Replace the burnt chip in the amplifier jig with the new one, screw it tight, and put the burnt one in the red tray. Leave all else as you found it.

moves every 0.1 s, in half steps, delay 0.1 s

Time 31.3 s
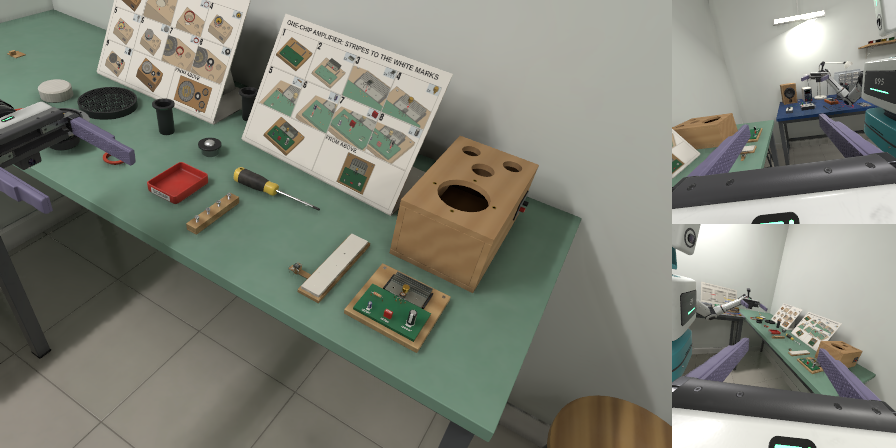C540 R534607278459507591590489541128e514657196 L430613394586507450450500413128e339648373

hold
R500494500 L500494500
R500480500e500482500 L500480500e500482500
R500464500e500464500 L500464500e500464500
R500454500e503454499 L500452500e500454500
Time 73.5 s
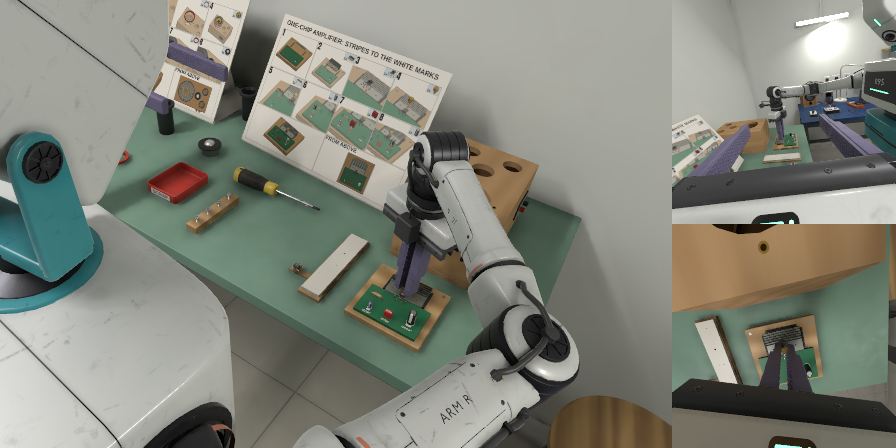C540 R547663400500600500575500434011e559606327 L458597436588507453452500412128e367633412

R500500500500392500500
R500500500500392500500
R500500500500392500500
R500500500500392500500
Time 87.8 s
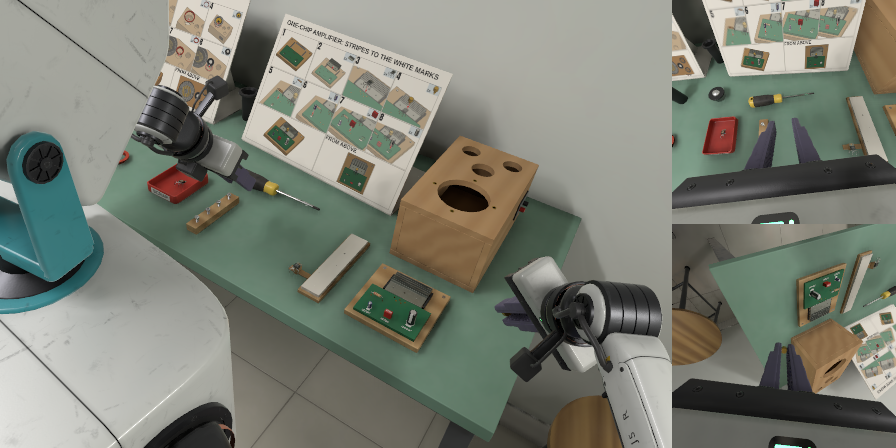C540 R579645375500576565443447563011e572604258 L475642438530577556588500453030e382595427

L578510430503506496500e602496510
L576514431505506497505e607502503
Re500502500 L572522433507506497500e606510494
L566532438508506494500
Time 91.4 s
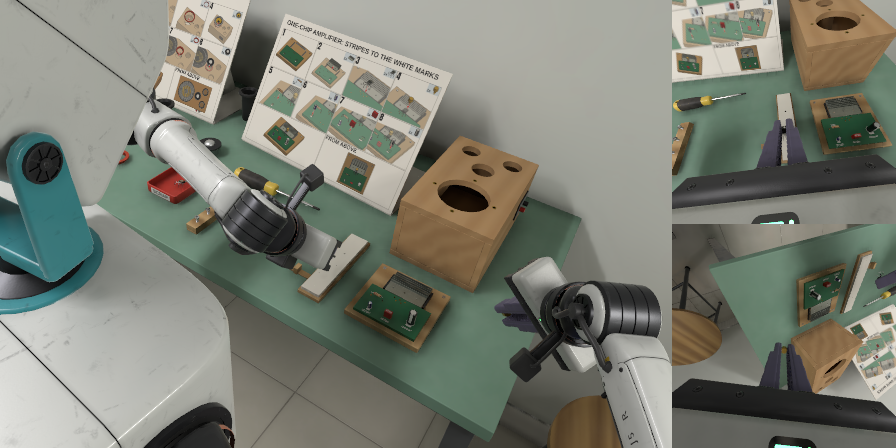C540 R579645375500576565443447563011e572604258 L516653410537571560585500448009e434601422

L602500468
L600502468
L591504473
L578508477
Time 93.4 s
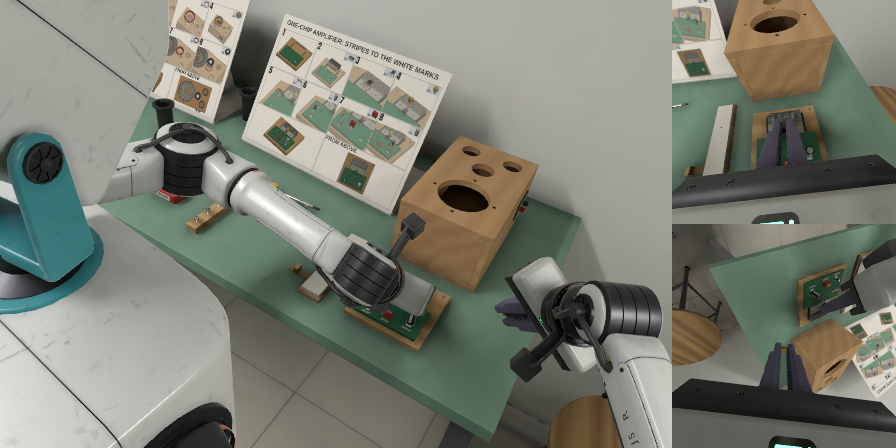C540 R579645375500576565443447563011e572604257 L547662400538571560585500447009e460607402

L500506500
L500504500
hold
hold
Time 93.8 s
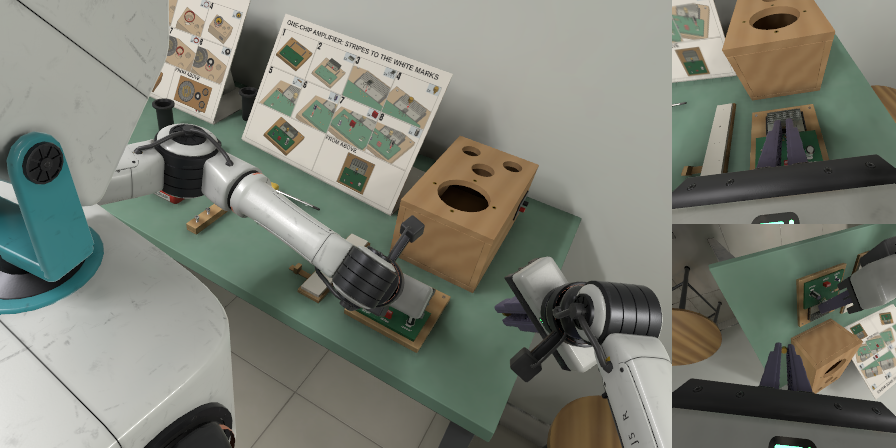C540 R579645375500576565443447563011e572604257 L547663400538571560585500447009e460607402

hold
hold
L500500500500500500514
L500500500500500500513
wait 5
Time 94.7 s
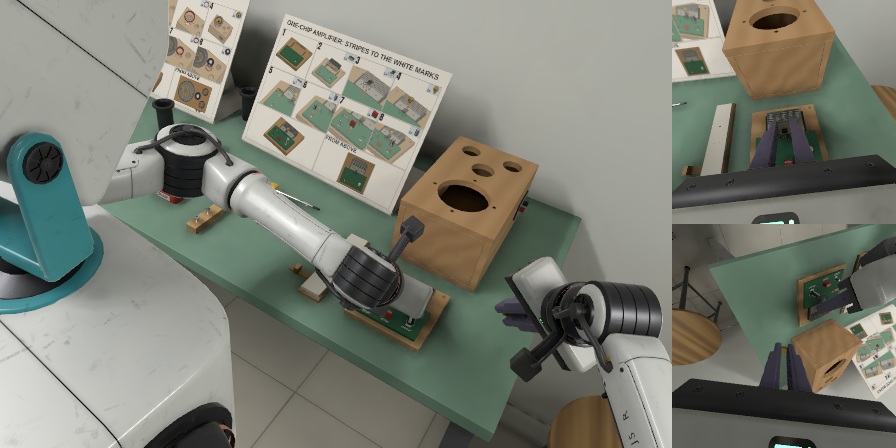C540 R579645375500576565443447563011e572604257 L547663400538571560585500447022e460607402

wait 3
L500488500500500500504
L500472500500500500507
L496454502
L487442506500506500513
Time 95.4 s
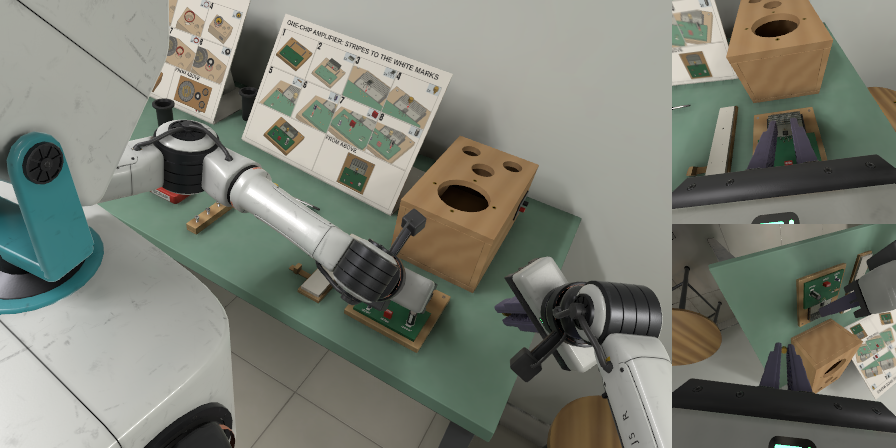C540 R579645375500576565443447563011e572604257 L547659400538571560585500447029e460606402

L460450519500518500500
R496500502497502499500 L431466532500528500507
R481504516487502500500 L416482537500534500500
R463508530476500500500 L416490537500536500508
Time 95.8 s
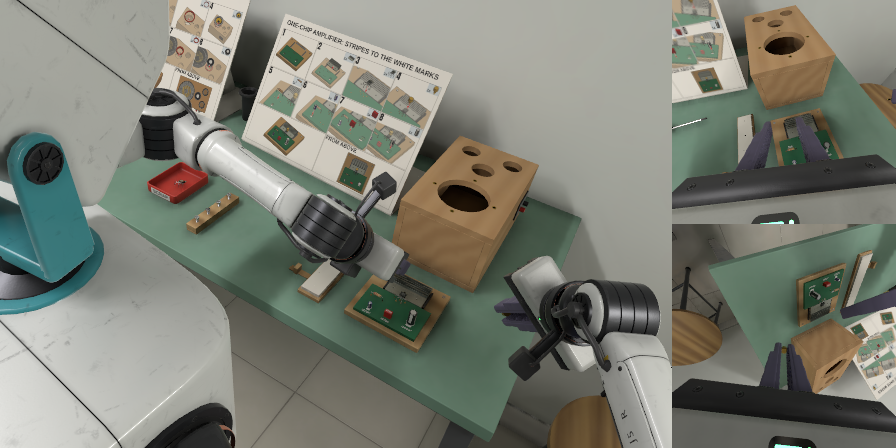C540 R577645376500579562444449565011e573604261 L534649406549570552573500432045e443600418

R452514543467500500500 L416494537500536500500e363486567
R443514547464500499500 L413492536500536500507
R441512548462500500500 L411492535501536502500
R441510548462500500500 L412492535501536502507
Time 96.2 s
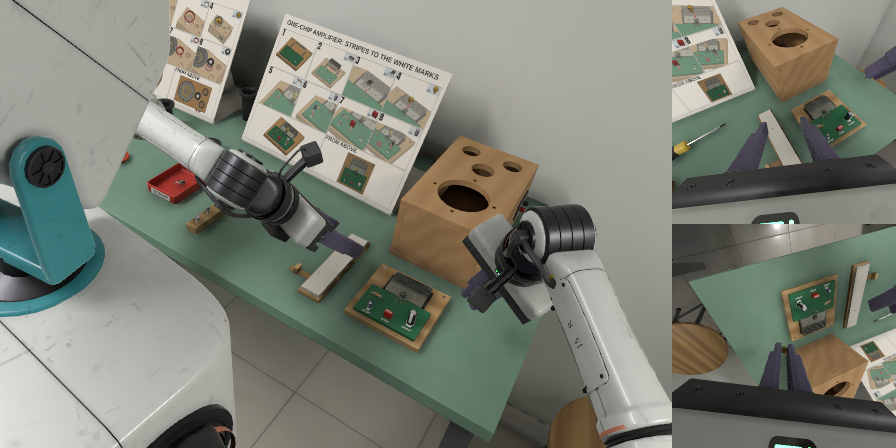C540 R567648385500591542444465575011e575605280 L518647413560570539555500416060e419598428

R440510546462500500500 L415494531498534501500
R440510546462500500500 L420494531498532501503
R443512544464500499500 L437492525500526500500
R451514541471500498500 L458494518500518500500
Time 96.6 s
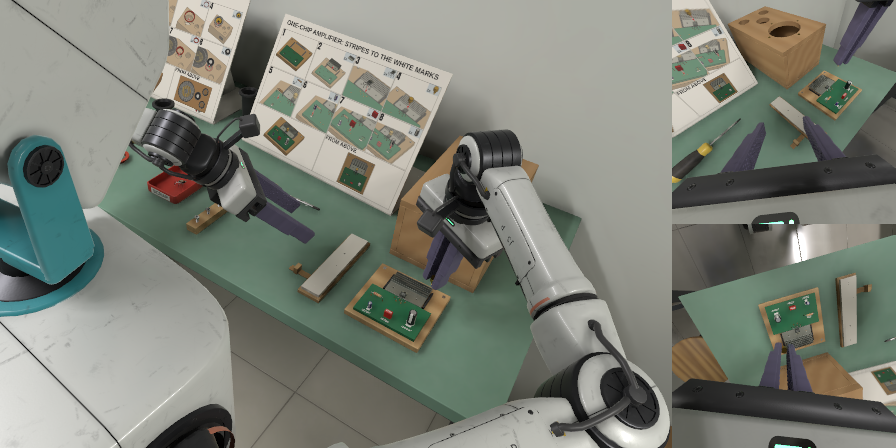C540 R554650395499599514444488582011e569601310 L500645420568570523532500405070e386597428

R464522528479500499500 L477498508500510500500e461488487
R480532514488500499500
R492538506
R497536504
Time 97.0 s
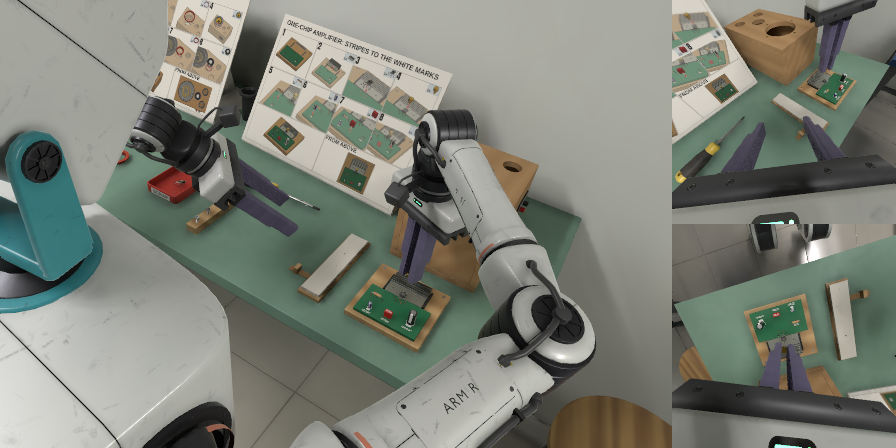C540 R547655400500600500444500583011e559599327 L496644421570569519526500403070e375596425

R501520502
hold
R500500500
hold
hold
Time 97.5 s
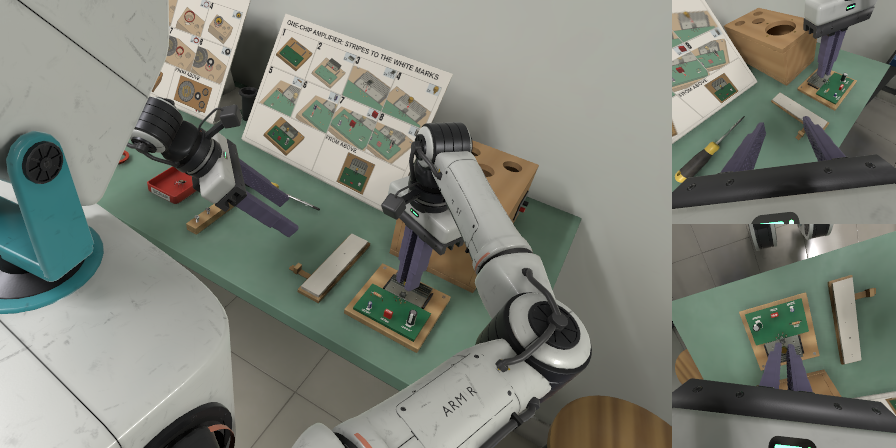C540 R547659400500600500444500583011e559601327 L496645421569570519526500404070e376596425

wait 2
R500506500
R500512500
R501514497
R501510497
R500508500
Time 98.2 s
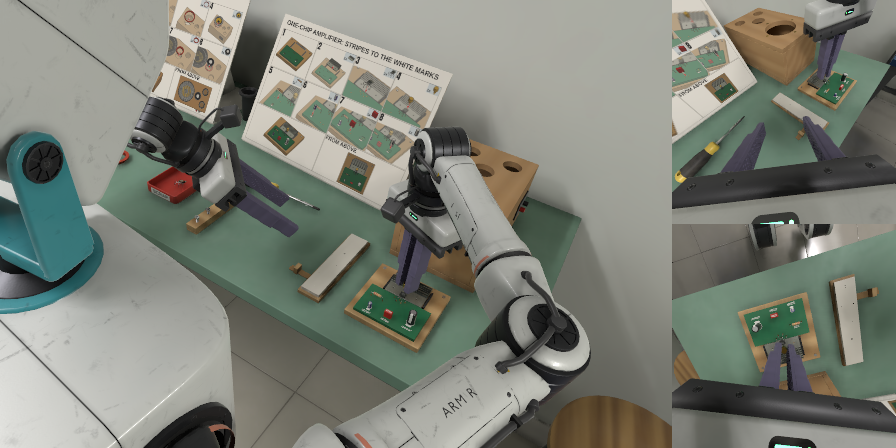C540 R547661400500600500444500583011e560603326 L496645421569570519526500404070e376596425

R500508500
R500506500
hold
hold
hold
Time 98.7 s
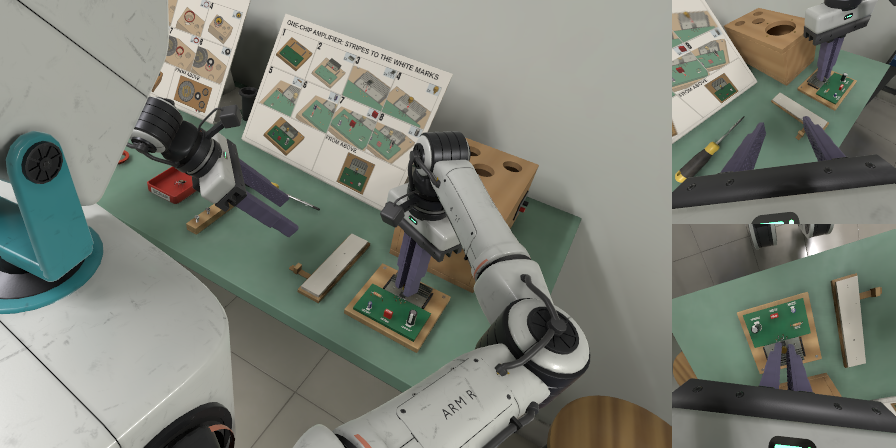C540 R547662400500600500444500583011e559603326 L496645421569570519526500404070e376596425

hold
R500502500500526500500
R500502500500556500500
R500502500500582500500
R500502500500598500500
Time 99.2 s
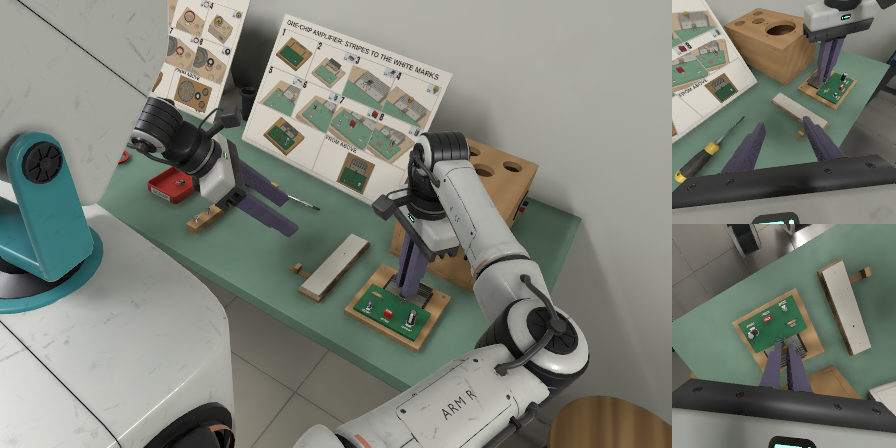C540 R547662400500600500469500595011e559603326 L496645421569570519526500404070e376596425

R500502500500606500500
R500502500500608500500
R500502500500606500500
R500502500500606500500
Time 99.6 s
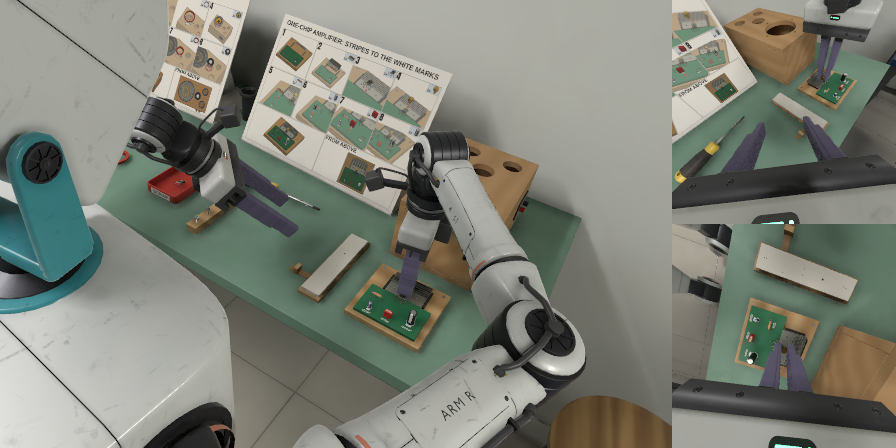C540 R547663400500600500554500584011e559604327 L496645421569570519526500404070e376596425

R500502500500608500500
R500502500500608500500
R500502500500608500500
R500502500500608500500
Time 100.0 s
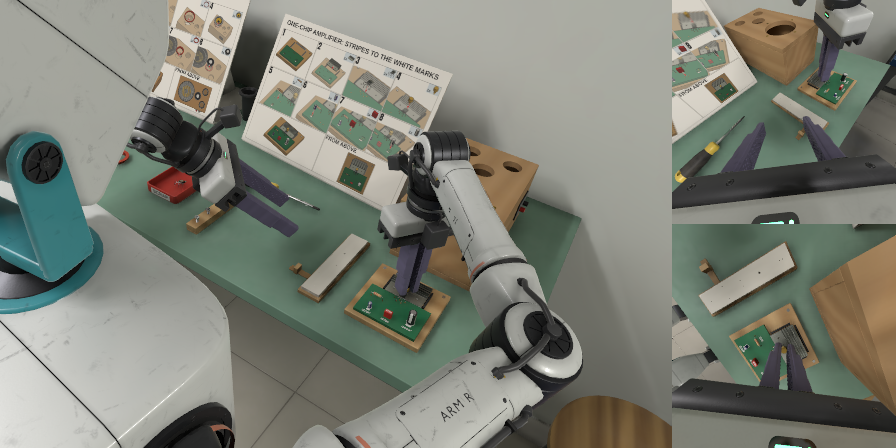C540 R547663400500600500598500518011e559605327 L496645421569570519526500404070e376596425

R500502500500606500500
R500502500500606500500
R500502500500608500500
R500502500500608500500
